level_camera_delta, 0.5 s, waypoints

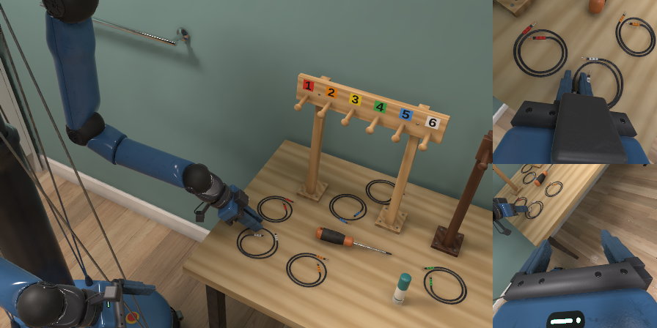R -192 889 539, 75 60 29, 26 14 -96, 94. L 31 1020 896, 70 72 -4, -6 0 -100, 16. Base. Camera 1838, 0 67 75, 100 0 0

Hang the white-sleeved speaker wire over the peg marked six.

R500500500 L500503500500500500498 B501500500
